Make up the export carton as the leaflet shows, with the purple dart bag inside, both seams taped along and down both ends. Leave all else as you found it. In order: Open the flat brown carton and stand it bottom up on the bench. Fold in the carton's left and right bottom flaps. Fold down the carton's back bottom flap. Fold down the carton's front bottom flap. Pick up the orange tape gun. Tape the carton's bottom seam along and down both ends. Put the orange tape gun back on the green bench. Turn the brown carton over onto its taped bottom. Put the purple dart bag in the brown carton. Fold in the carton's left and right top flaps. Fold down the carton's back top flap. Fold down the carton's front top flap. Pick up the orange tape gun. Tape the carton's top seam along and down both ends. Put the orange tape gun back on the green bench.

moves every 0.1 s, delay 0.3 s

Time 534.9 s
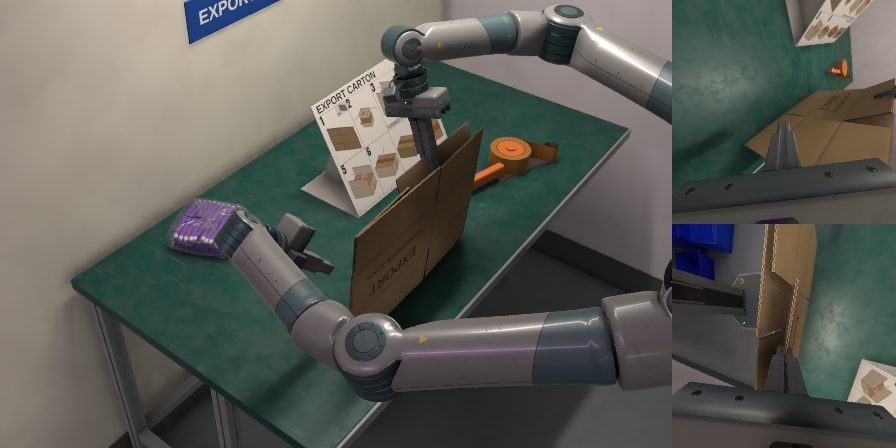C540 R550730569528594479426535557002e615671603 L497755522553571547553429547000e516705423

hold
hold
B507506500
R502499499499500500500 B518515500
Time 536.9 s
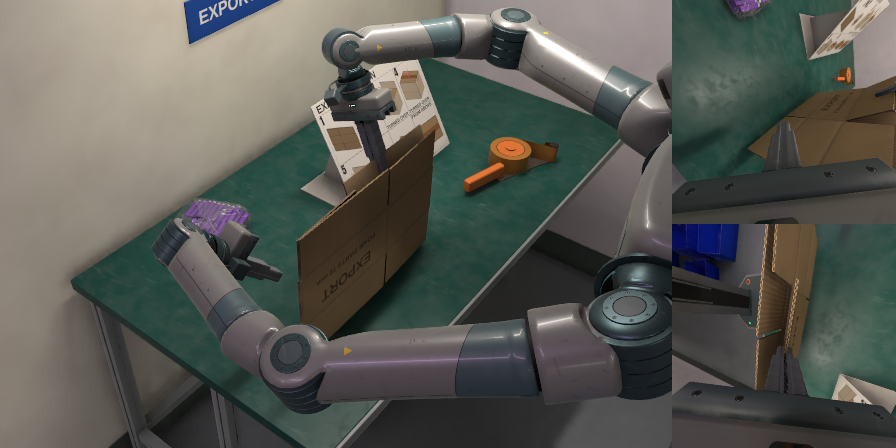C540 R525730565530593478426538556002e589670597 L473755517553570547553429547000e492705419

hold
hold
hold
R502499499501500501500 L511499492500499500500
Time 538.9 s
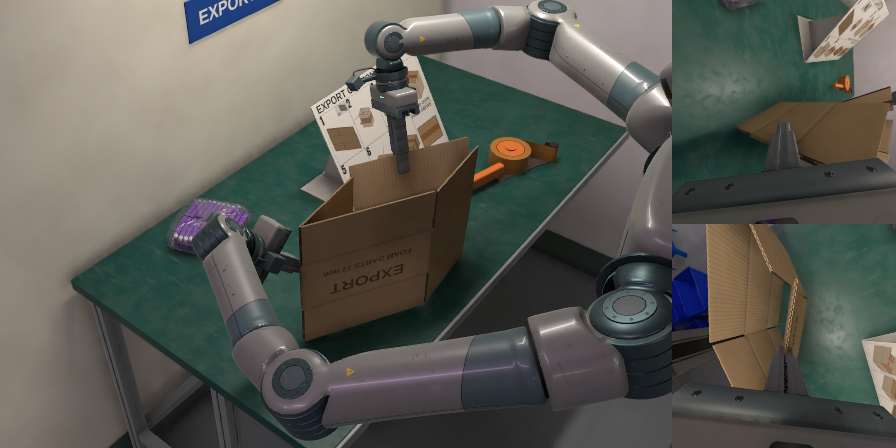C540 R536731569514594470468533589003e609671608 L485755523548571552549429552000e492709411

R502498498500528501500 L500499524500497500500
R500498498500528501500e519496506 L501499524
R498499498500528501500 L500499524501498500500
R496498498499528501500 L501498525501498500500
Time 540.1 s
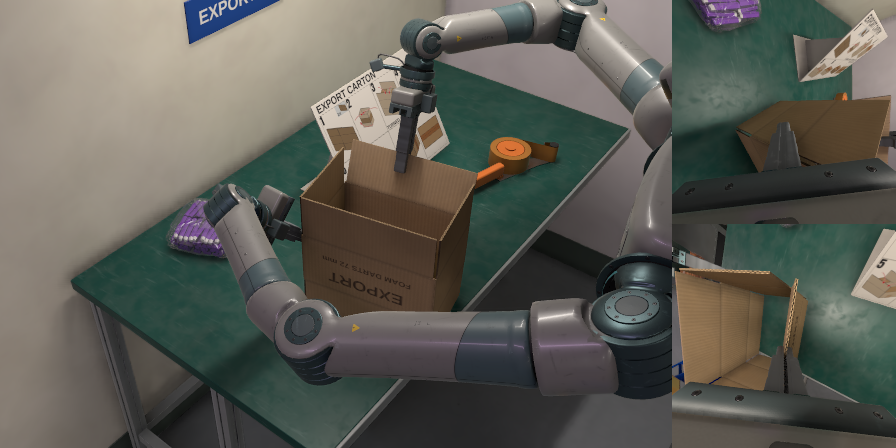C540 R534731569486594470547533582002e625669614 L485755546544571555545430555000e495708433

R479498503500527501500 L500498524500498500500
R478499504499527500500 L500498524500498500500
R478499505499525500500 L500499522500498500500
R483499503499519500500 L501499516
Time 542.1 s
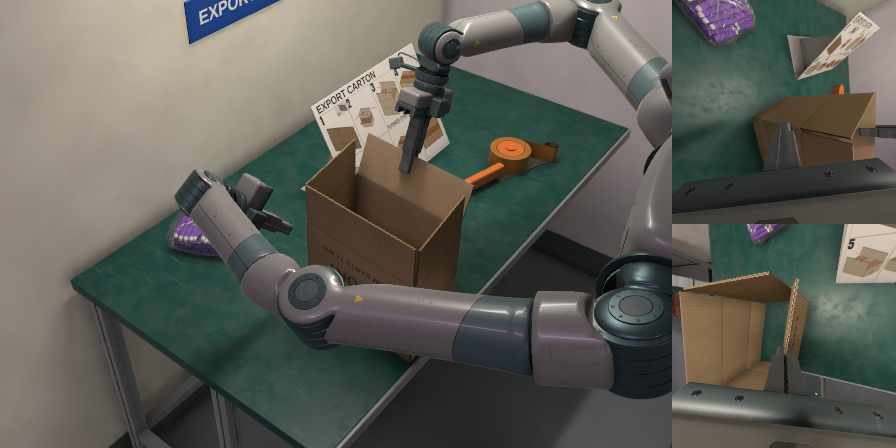C540 R537732571479594474565533568002e633668615 L475746542550571550550429550000e496700442

hold
L500498498
hold
R500499498501500500540 L501499498500500500540
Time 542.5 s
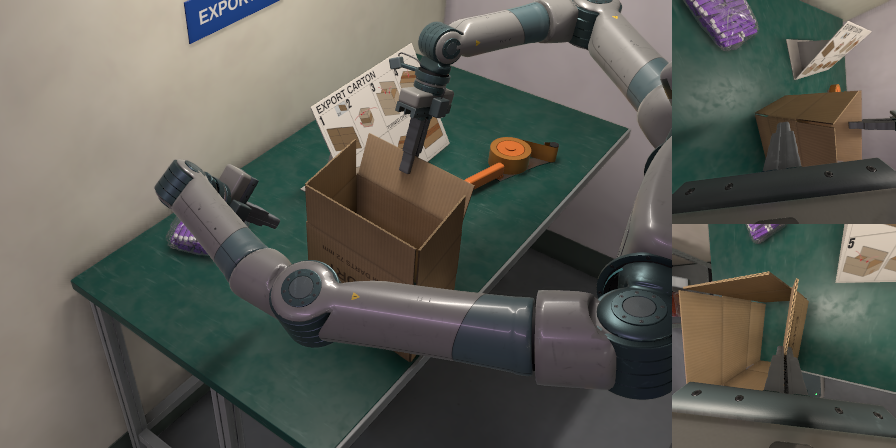C540 R538732571479594474565533568002e633669615 L471738536550571550550429550000e493694438

R500499498501500500540 L501499498500500500540
R500499498500500500540 L501499499500500500540
R501499498500500500540 L501499499500500500540
R501499499500500500540 L502499499500500500540
R501499499500500500536 L502499498500500500540
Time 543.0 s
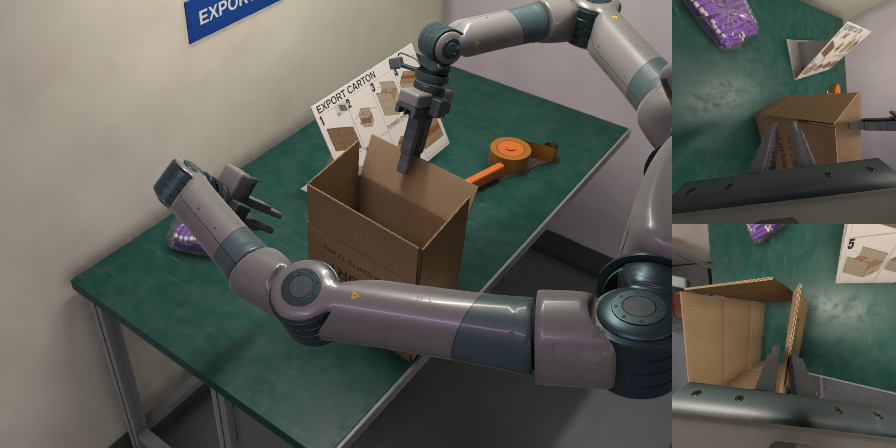C540 R537732570479594474565533568032e632668615 L471738536550571550550429550037e493693438

L502499498500500500540
L501499498500500500513
R500497498 L501495498500500501500
R501487498 L500477498499500503500
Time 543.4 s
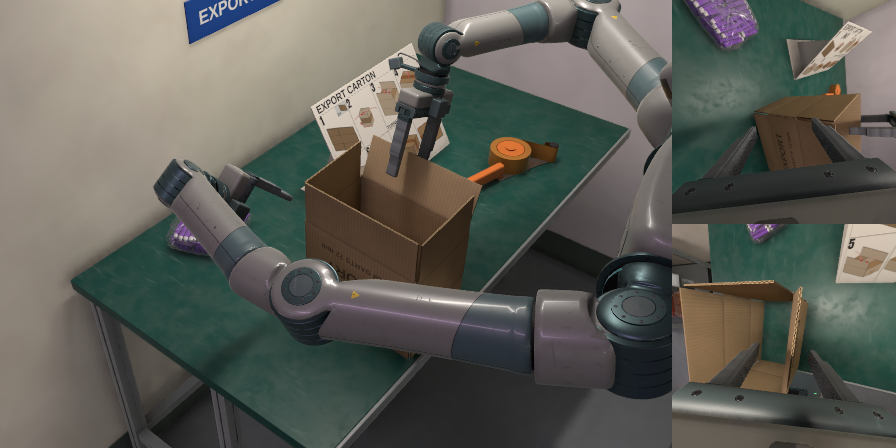C540 R537732570479594474565533568090e632668615 L471738537550571550550429550115e494693439

R501476498 L500455497497499505500
R501467498 L500437497496499507500
R501463499 L500428497495499508500
R501461499e495491498 L500426497495499509500e500447508
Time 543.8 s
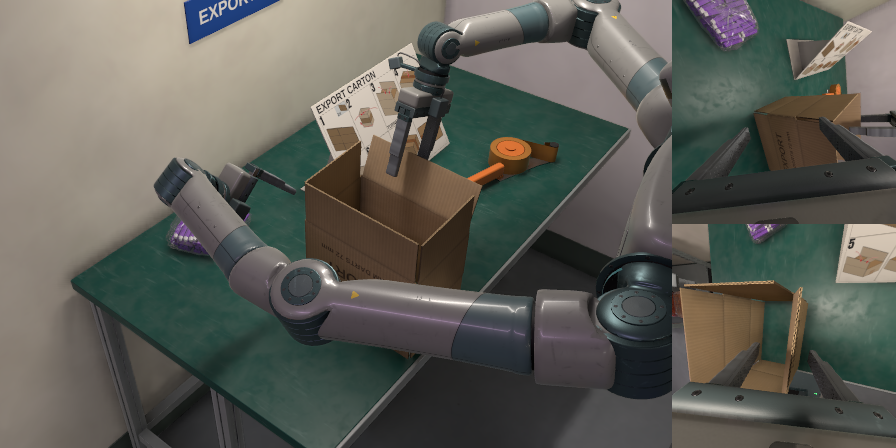C540 R537732570479594474565533568090e632668615 L471737536550571549551430550128e493693438

R500461499e495483497 L501427497494499508500
R499463499 L508435497494498508500
R498464498501500500500 L519446496494498509500
R495469498502500500500 L536466495494498509500
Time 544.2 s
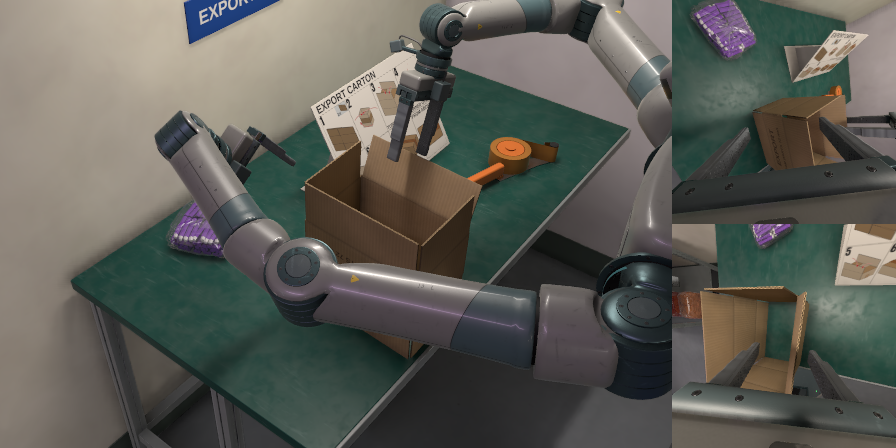C540 R538721570479594474565533568090e632664615 L470717536543577546555437554128e492680438

R490473498503500500500 L551483494494499510500
R484479500504500499500 L562497493494499509500
R479486501505500499500 L569505493494499509500
R473493501506500498500 L572508493494499509500e498494489
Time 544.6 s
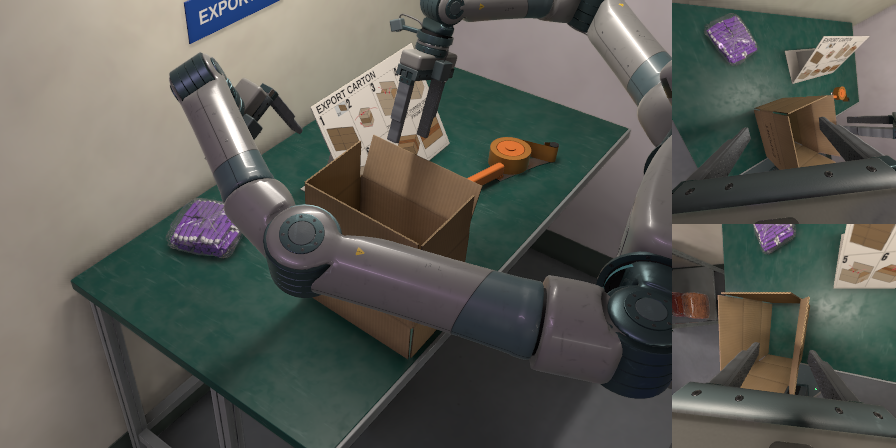C540 R537711571479594475565533568090e631659614 L474699536535584542560446559128e492667436

R469498502508501498500 L574509493493499509500
R466501502509501498500 L574509493493499509500
R465502502509501499500 L575509493493499509500
R464503502509501499500 L575509493493499509500
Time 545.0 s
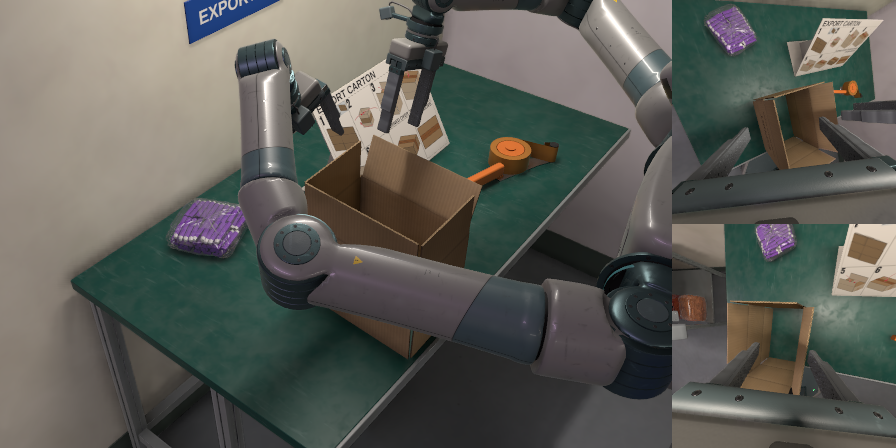C540 R531706571480596479566529570090e624655611 L494699534525590536564457563128e490666430

R464504502509500499500 L574509493493499509500
R463504503509500499500e459491478 L574509493493499509500
R464504502509500499500 L573509493494499509500
R463503502509501499500 L574508492494499509500e520475541
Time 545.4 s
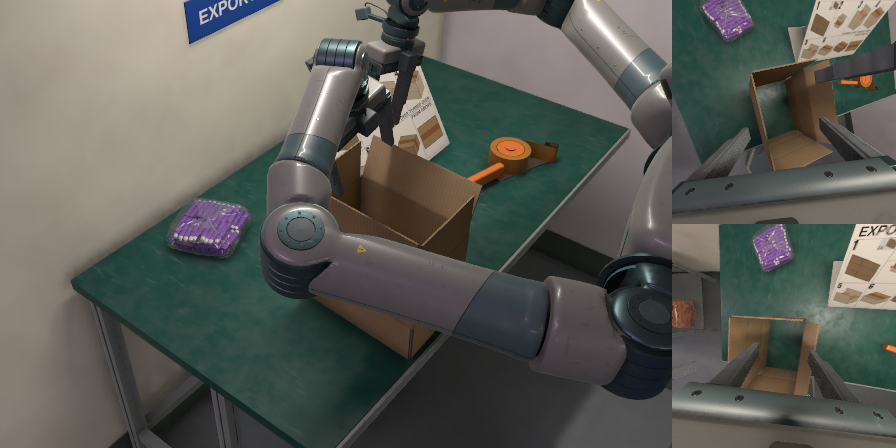C540 R520706572482598488567521571090e613653607 L516702532514594530567469567128e491661432

R464503502509501499500 L573508492494499509500
R464502502510501499500 L573507492493499509500
R464503503510501498500 L573508493493499509500
R464503503510501499500 L573508493493499510500
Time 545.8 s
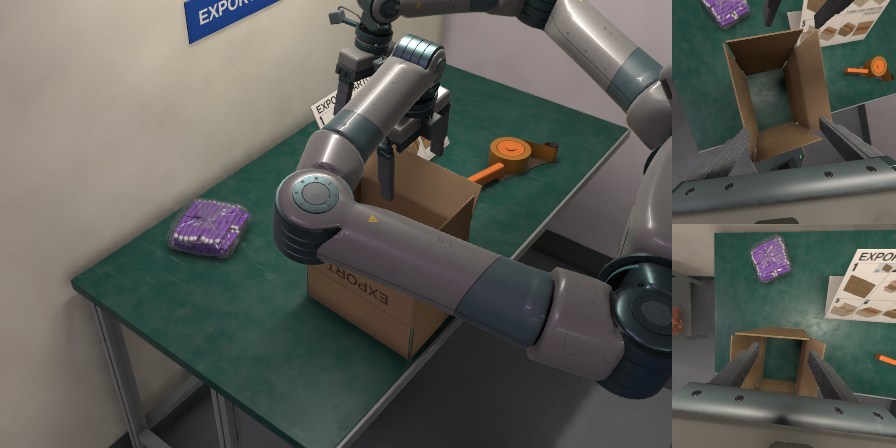C540 R509708574484599496567513573090e601650601 L539705531504597523569480570128e496655442

R465503502509501499500 L570508493493499509500
R475502501 L551505494495499507500
R486500500504500500500 L531503495
R494499499
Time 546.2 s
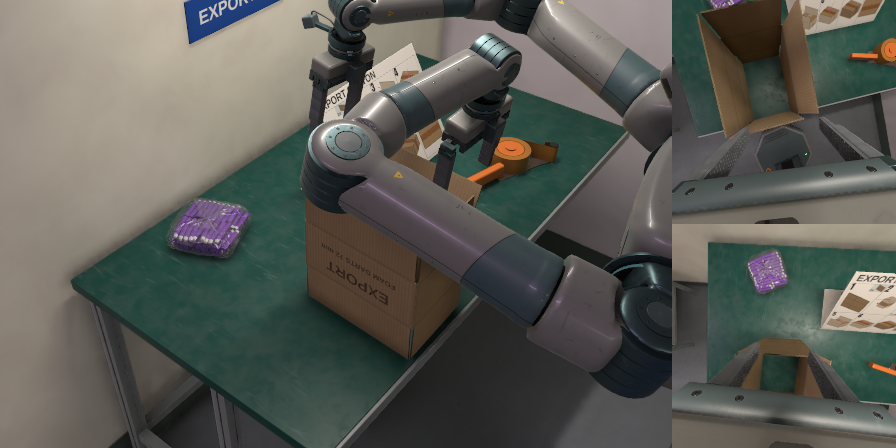C540 R497709575487599506568505573090e589649592 L561708529493598516569493572128e506646458

hold
hold
hold
L501499499
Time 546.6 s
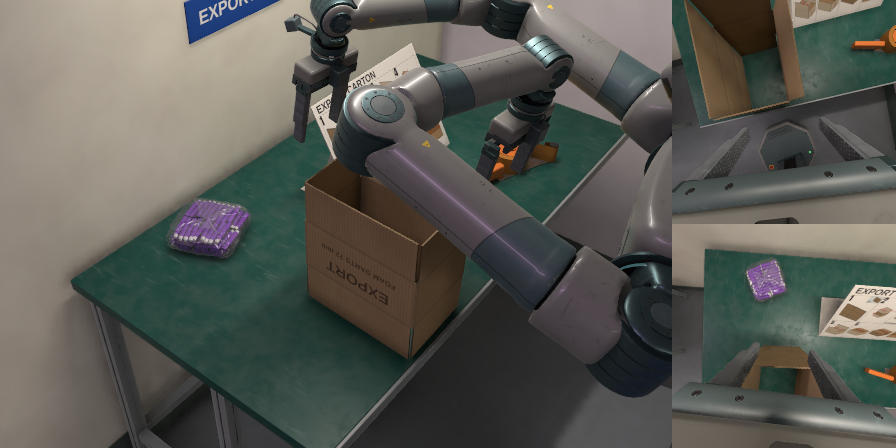C540 R491710576487599512568500573090e583648587 L574709528487598512568500573128e515641469

hold
hold
R501498498
hold
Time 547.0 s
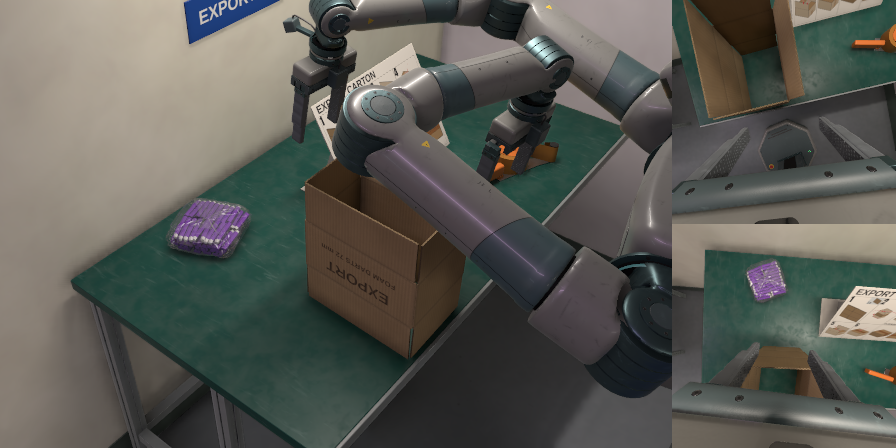C540 R491710576487598512568500573090e583648587 L574709527487598512569500573128e515641469

hold
R501518498500499500500 L501517500500499500500
R501538497 L502535502
R501553496500498500500 L502549504500498500500
R503554494500498500500 L500551507501498501500
R508543490500498500500 L495543509502498501500
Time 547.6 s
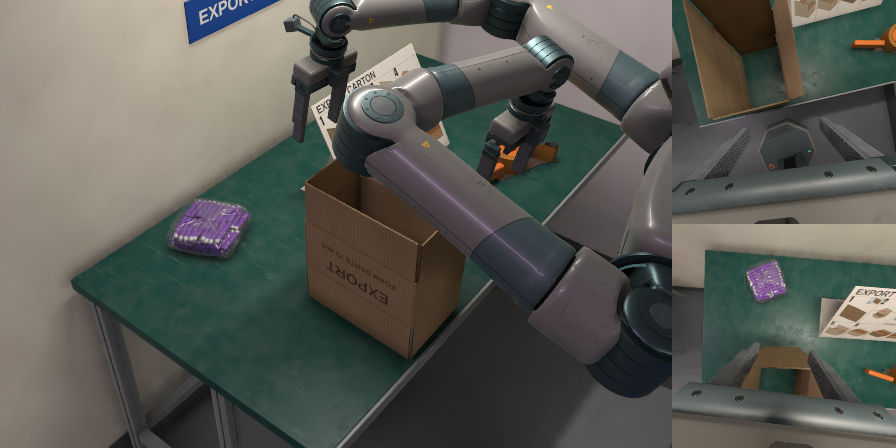C540 R491710576487598512568500573090e583649587 L574710528487598512568500573128e515642469

R515530485 L491533512503499502500
R521515480 L484519515504499504500
R524507478 L481509517504500505500
R519502482 L484503514
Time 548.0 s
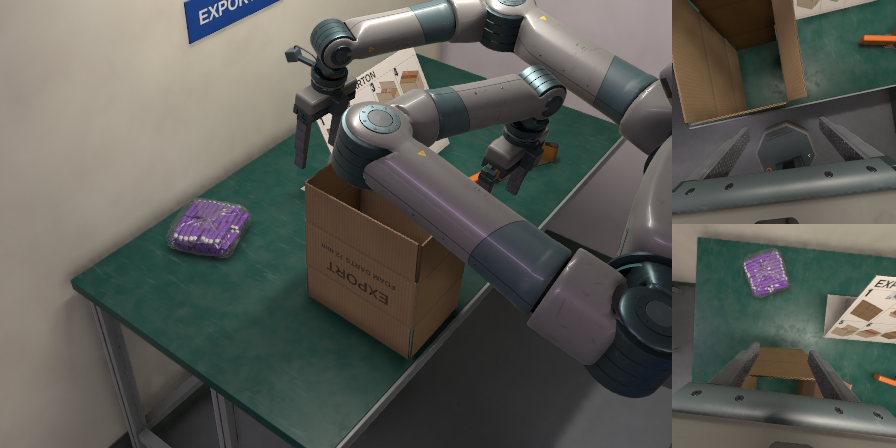C540 R492726575487598512567500574090e583657590 L574725530487598512567500574128e515651473

R512500489 L490500508502500502500
hold
hold
hold
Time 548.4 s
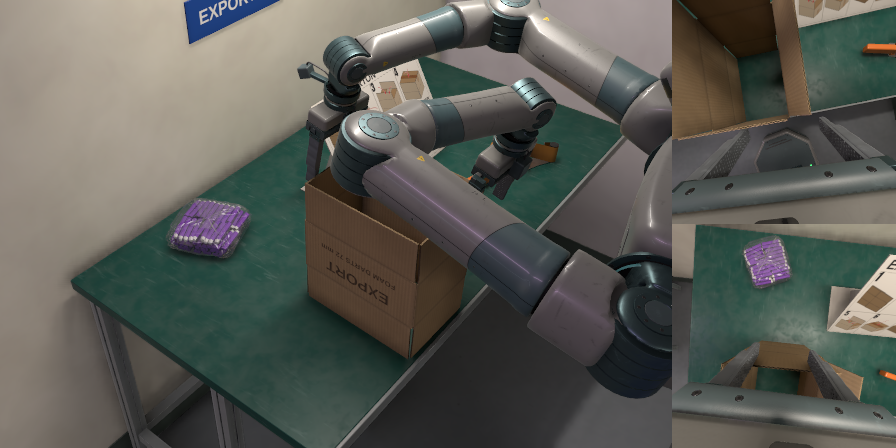C540 R498730569486598512566500575090e586658592 L569730535483597515566500575128e514654474

hold
R508501491 L492503507504500505500
R516504485 L483507514508500509500
R523509479 L477514520511501513500
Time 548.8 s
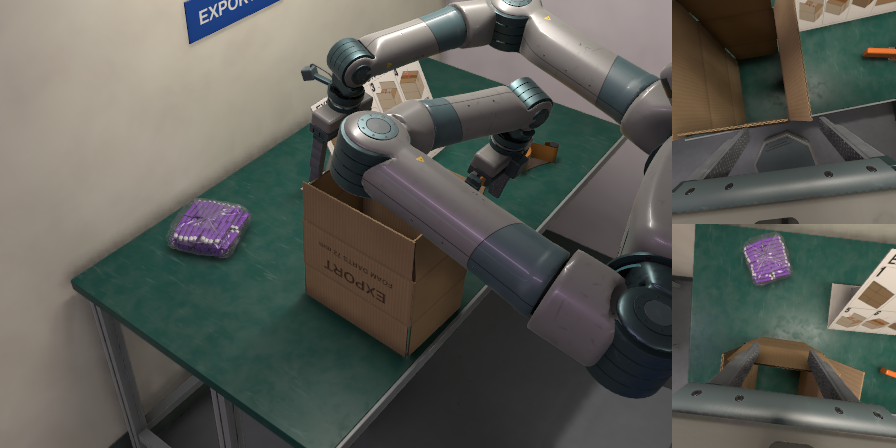C540 R499731568487598511566500575090e586658593 L568730536482597516566500575128e514654473

R526515477 L475520521513501514500e504503505
R524523478e504508504 L478526518514501515500e504510508
R520530482 L483529514514501515500e507512511
R515535487 L490530508514501515500e508518514
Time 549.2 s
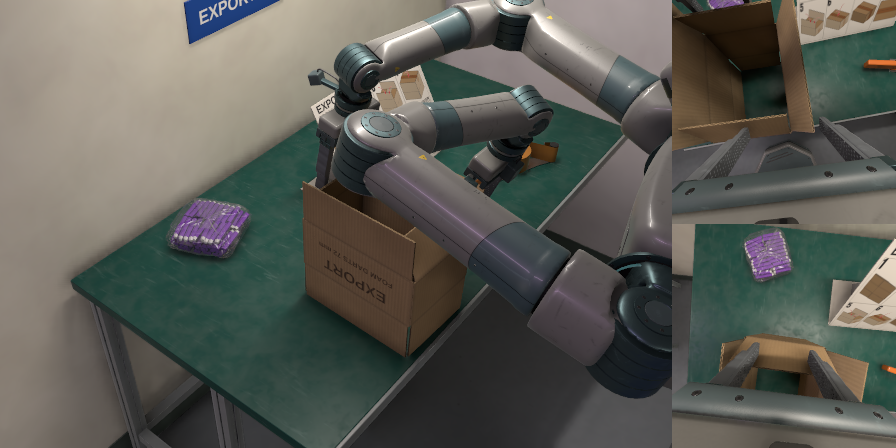C540 R503732564486598512567500575090e588658594 L563733540474594522566501575128e515654474

R509537491 L497528504513501513500e512519517
R504537495 L502527501510500509500
R500534499 L506526500506500504500
R499523500 L508518501
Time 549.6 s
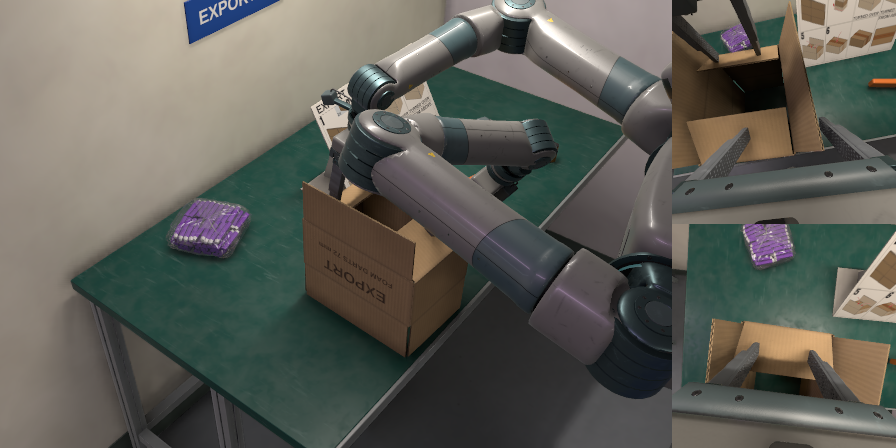C540 R509740559486598512567500575090e589660595 L558741545458584535566501575128e518656478

R499509500 L511507501
R500497499 L511496501
R501491498 L511492501
R501492498 L508493501
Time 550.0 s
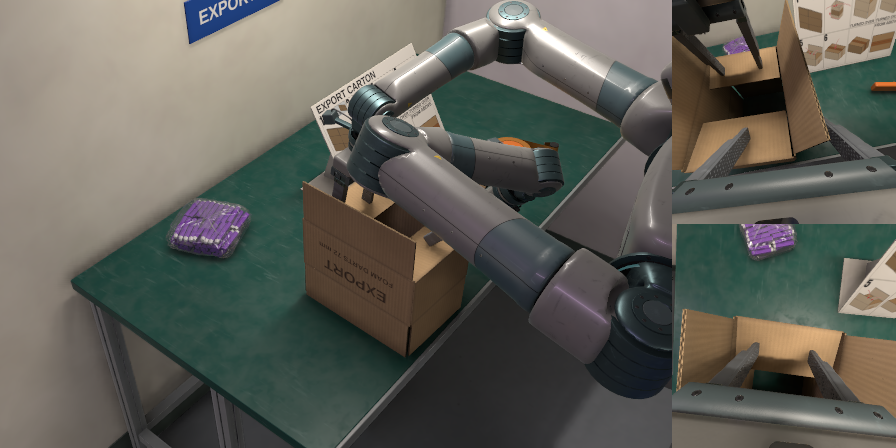C540 R509750559487599511567500575090e588666595 L558747546453578541567501574128e521661482

hold
hold
L504499498
hold
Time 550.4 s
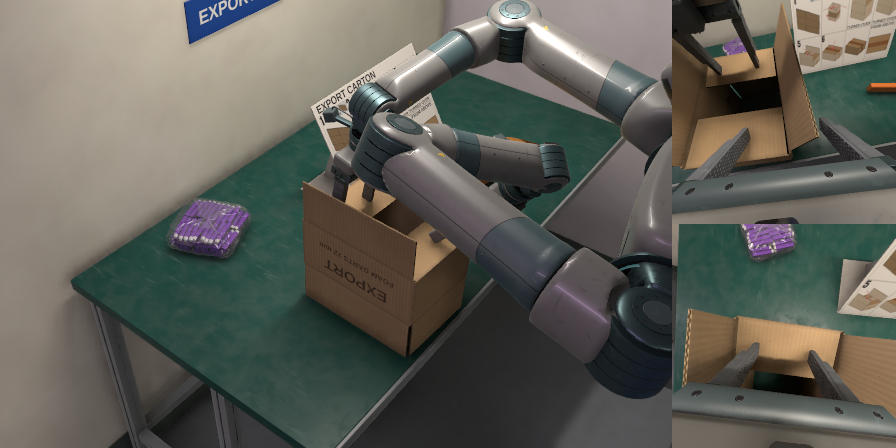C540 R509748558487598512567500575090e588665596 L561745547453578541567501575128e523661484

hold
L503500498500499498460
L502500498500499498460
L503500498500499498460
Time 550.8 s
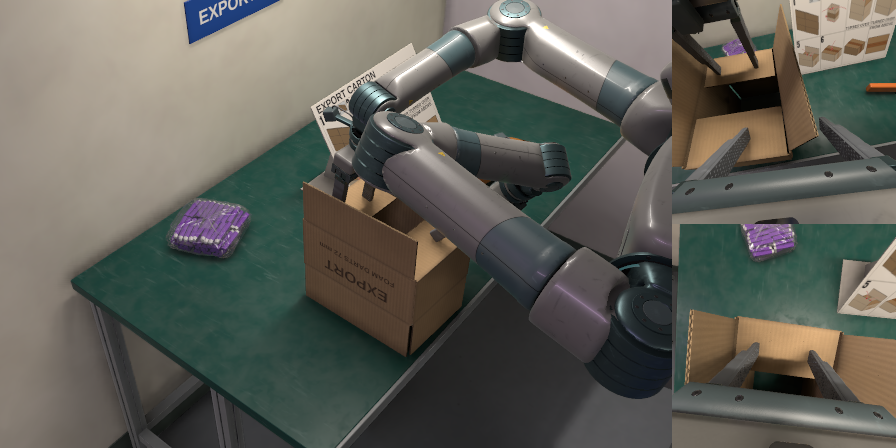C540 R509747558487598512567500575090e588665596 L561745547453578541567501574128e523660484

L502500498501500499460
L501501499501500499460
L501501499501500499460
L500502499500500499461
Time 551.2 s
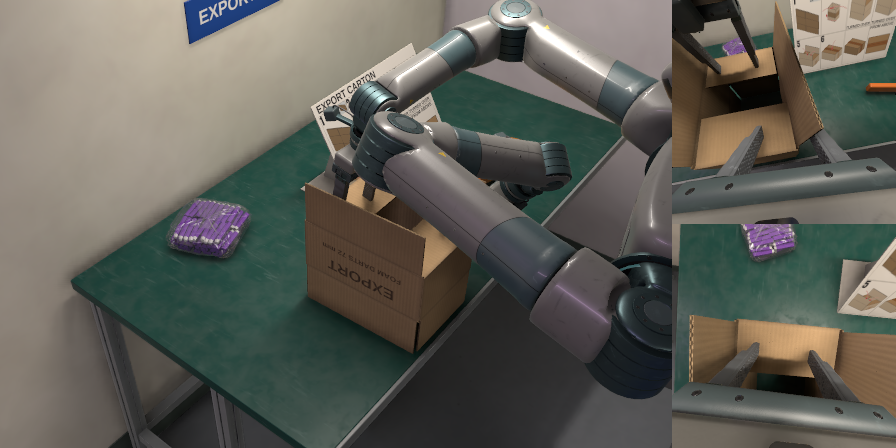C540 R510747558487598511566500575090e588665596 L561745546453579541566501575064e523660484

hold
hold
hold
R499500496500499500500 L500501501506499494500
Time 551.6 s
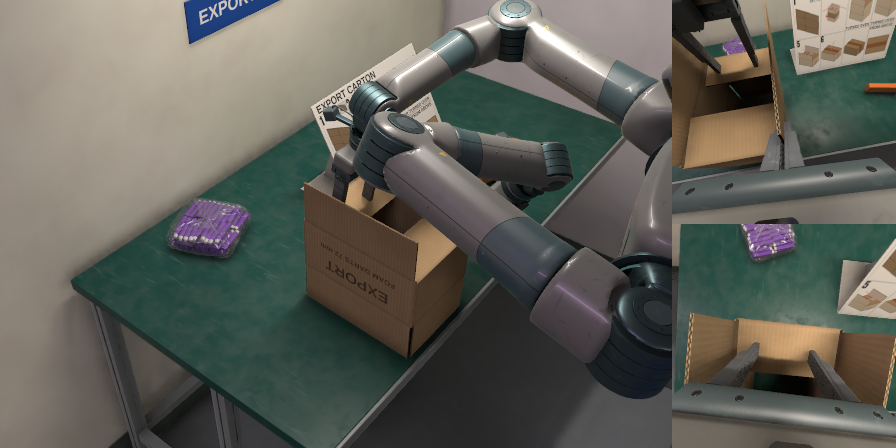C540 R509747558487598512566500575090e588665596 L562745546453578541566500575003e523660484

R497500494 L501501502513498488500e476514479
R494500491 L501501503519498484500
R493500489500499500500 L500502501521499481500
R493500488500499500500 L500502500522500481500
R493500489 L500502500522501481500
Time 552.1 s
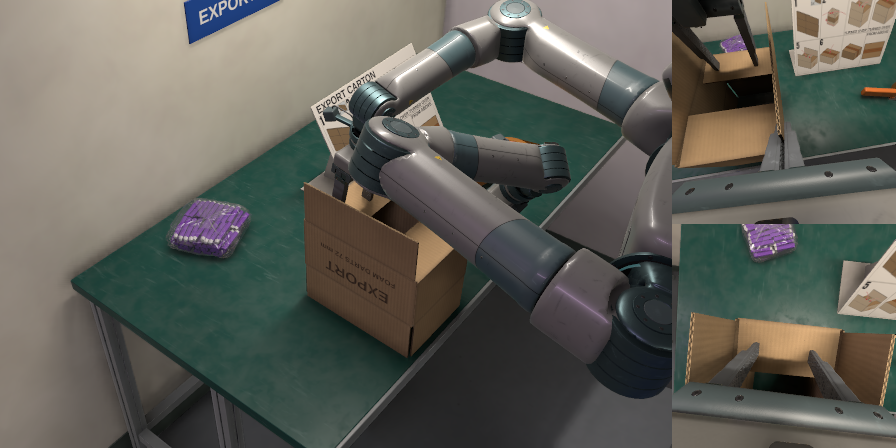C540 R509747558487598512566500575090e588665595 L562745547457578545565492576003e521662482

R493500489500499500500e492503494 L501502500522502481500e462543451
R494500490e490501492 L501502500522502481500
R495500492500499500500 L501502499521503481500
R498496494 L501502499520503482500
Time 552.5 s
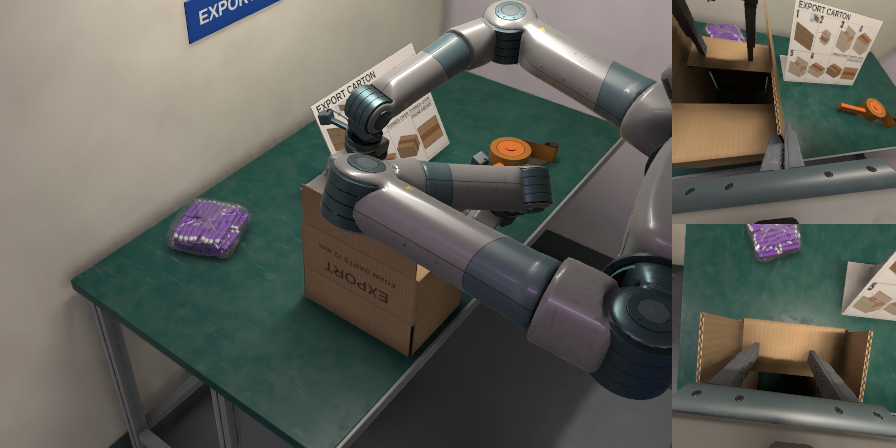C540 R507747555487598512565500576090e586665594 L561745547470573561559464572003e510670472

R501477494 L502501500517503484500e479543453
R506455492 L502501500515503486500
R512438488 L502501500514503486500
R517430484 L501501499516502485500
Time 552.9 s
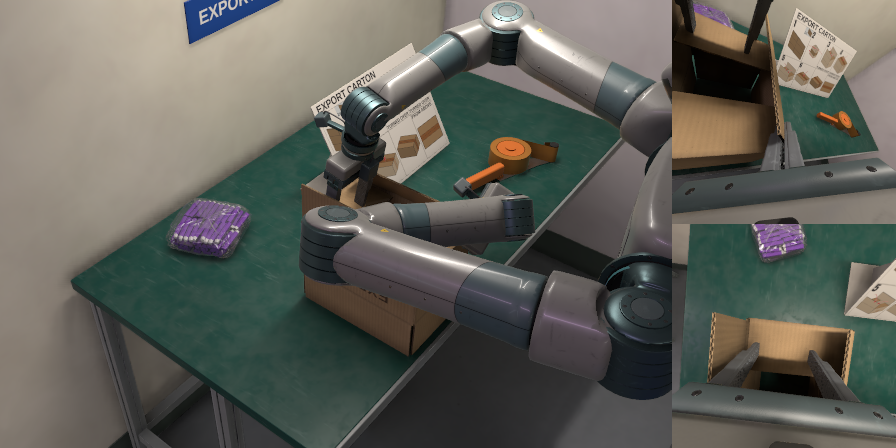C540 R505747553487598511565500576090e584665592 L561745547481562576551440562003e502684459

R519434478 L502501499518502484500
R517443472 L501501499518502484500
R512465463e492475485 L501501499514502487500
R508487457 L500501499
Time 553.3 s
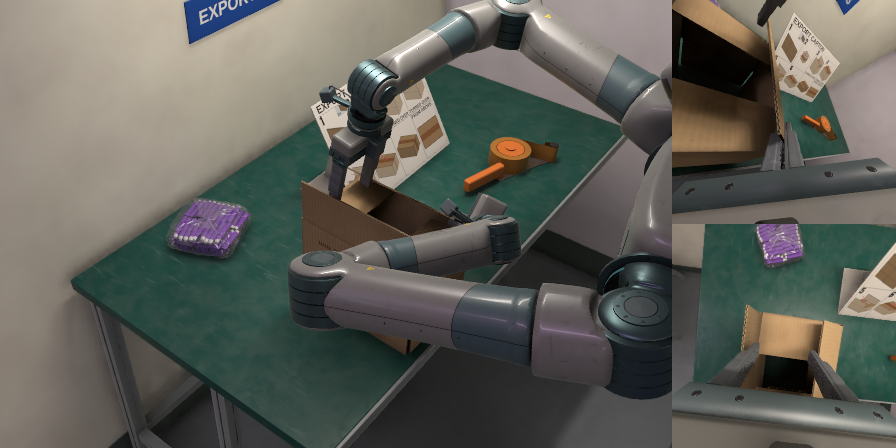C540 R508729550486598511565500576090e586656592 L561745547490552585543425551003e498696448

R508510464
R513524477
R523527496
R533523511
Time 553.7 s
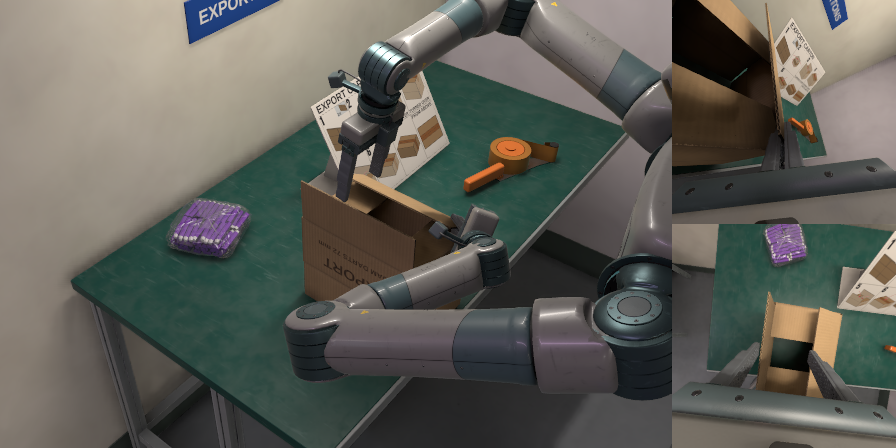C540 R512719539486598512565500576090e585647589 L561745547495541591534415540003e497710436

R535519520
R533517523
R528521522
R523525520
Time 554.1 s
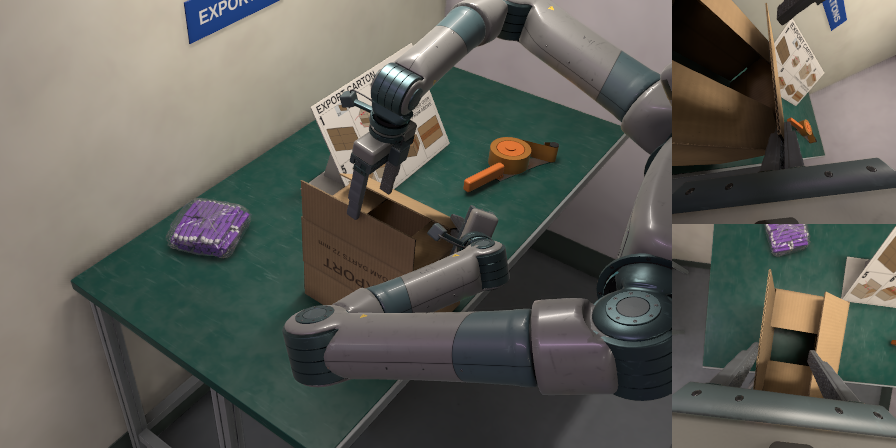C540 R518726537486598512565500576090e585650589 L561745546496540591534415540003e497711435

R517522514
hold
hold
R503506500
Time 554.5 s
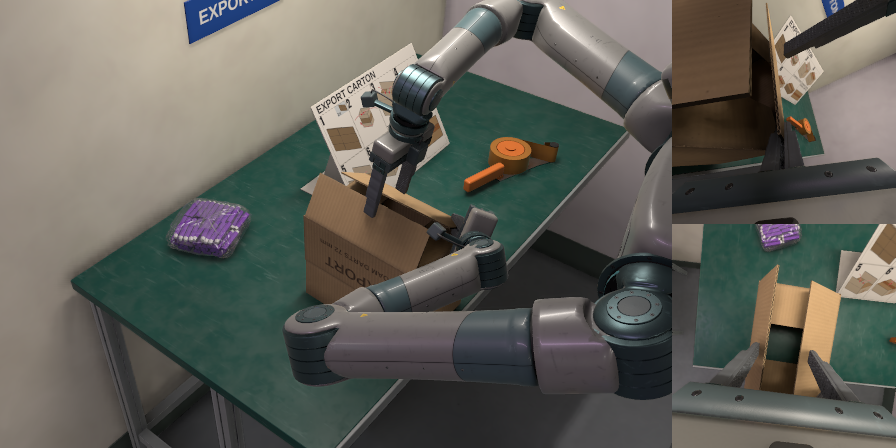C540 R526731544485598510565502576090e593654597 L562745547497540591534414539003e497711434

hold
hold
R502509499 L500499500501500499513
R502513499 L500498500
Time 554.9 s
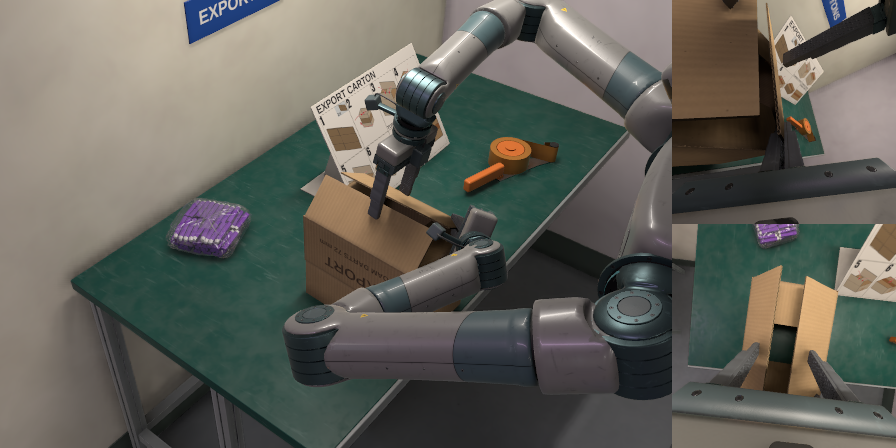C540 R528733545485598510565502576090e596656599 L561745547497540591534414539003e497711434

R502517499 L500497500
R501518499 L500496497
R501516499 L500490485499504497500
R500512499 L500483470498508495500
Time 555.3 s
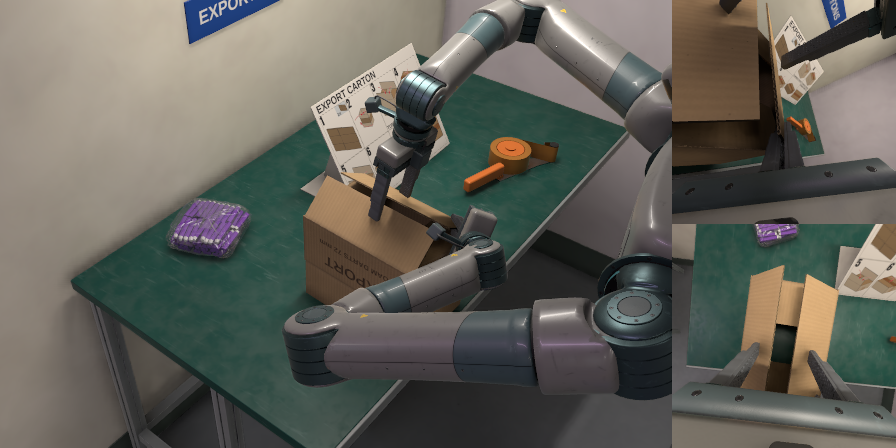C540 R528735545485598510565502576090e595656599 L561745547497541591534414539003e497711434

R501511500 L500480456496512493500
L499474448495513493500e477449442
R500511504 L502467444495515493500e479438439
R500514505e500506501 L503467445495514494500e483435440
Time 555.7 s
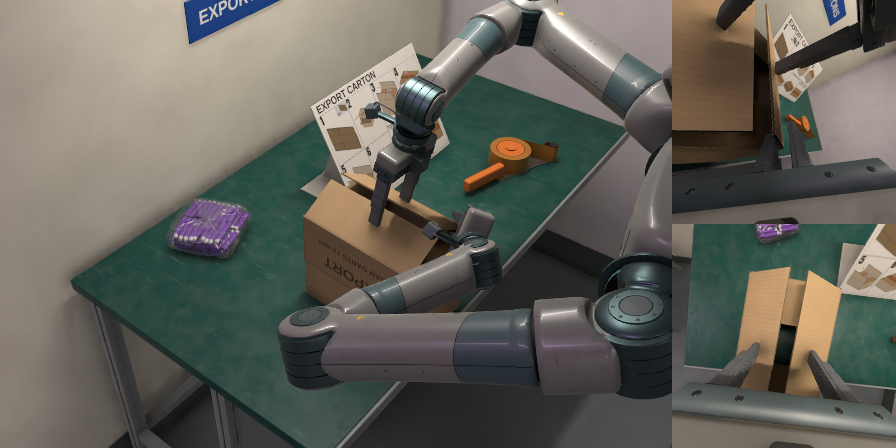C540 R528737544486598510565501576090e595658599 L561743543502542591533414539017e495708431

R499520506 L505473457496511495500e490448455
R498526508 Le494463471
R498532508 L508485482498504498500
R498535509
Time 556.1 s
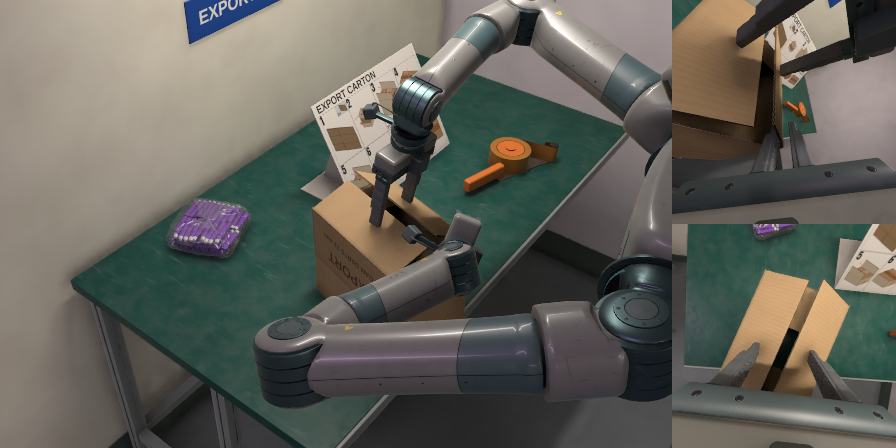C540 R528736543489599511567499574089e593657597 L558737529516545588533414538018e489695414

R498535510 L509486488499502499507
R500500500500500500500 L500499501500500501500
hold
hold
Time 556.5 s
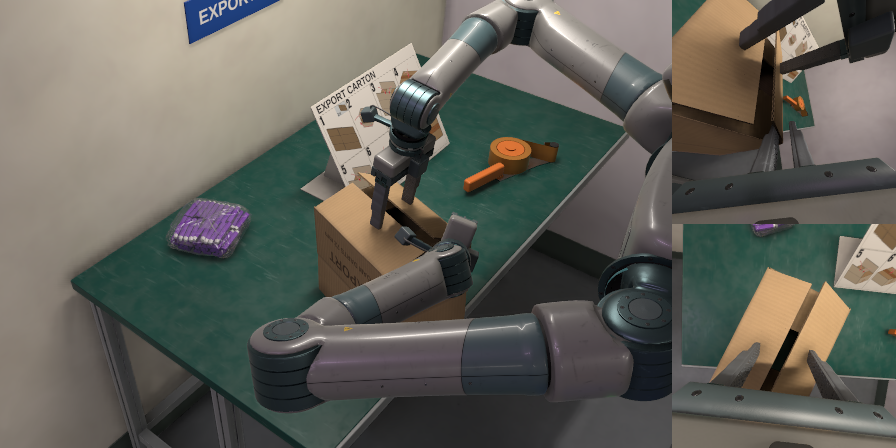C540 R529737542491599512567497574087e591656596 L558736526521546586532413538020e488689408

R500500500
hold
R501502500499499502497
R501502500
